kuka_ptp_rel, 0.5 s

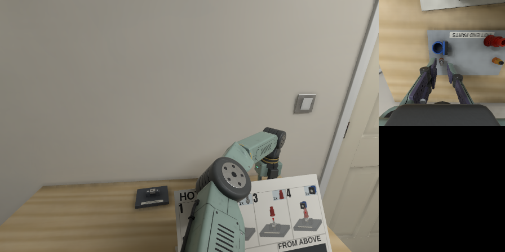R joints 16 109 118 43 57 86 -51, 789 -395 866, -1 0 -100, 4 100 0, 24. Torso joints 603. Base. Camera 249 -12 1373, 93 -12 -34, -13 -99 0

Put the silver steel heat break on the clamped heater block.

PTP_REL {A1 -0.65, A2 -1.32, A3 0.50, A4 2.08, A5 0.62, A6 -2.31, A7 -1.28}
GRIP(0.0)
